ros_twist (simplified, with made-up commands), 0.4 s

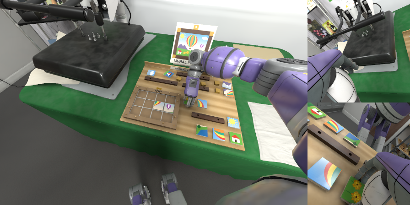R 434 -305 15, 0 0 -100, -87 50 0, 52, tips 15 14 124, 24 81 125, 6 80 125, -10 40 66. L 357 239 408, 0 0 -100, -100 0 0, 96, tips 15 12 123, 21 -106 124, 4 -106 125, -13 -107 122. Base. Head -16 57. Camera 157 -19 520, 53 -15 -84, -28 -96 0

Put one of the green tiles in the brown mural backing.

right_twist: {linear: {x: 0.000, y: 0.000, z: 0.000}, angular: {x: 0.00, y: 0.00, z: 0.00}}
right_gripper: {position: 0.034}
right_thumb: {thumb_x: 0.000, thumb_y: 0.027, thumb_z: -0.001}
right_index: {index_x: -0.002, index_y: -0.007, index_z: 0.000}
right_middle: {middle_x: 0.000, middle_y: -0.007, middle_z: -0.002}
right_ring: {ring_x: 0.000, ring_y: 0.000, ring_z: -0.008}
left_twist: {linear: {x: 0.000, y: 0.000, z: 0.000}, angular: {x: 0.00, y: 0.00, z: 0.00}}
left_gripper: {position: 0.096}
left_thumb: {thumb_x: 0.000, thumb_y: 0.000, thumb_z: 0.000}
left_index: {index_x: 0.000, index_y: 0.000, index_z: 0.000}
left_middle: {middle_x: 0.000, middle_y: 0.000, middle_z: 0.000}
left_ring: {ring_x: 0.000, ring_y: 0.000, ring_z: 0.000}
cmd_vel: {linear: {x: 0.000, y: 0.000}, angular: {z: 0.000}}
head: {pan: 0.00, tilt: 0.00}
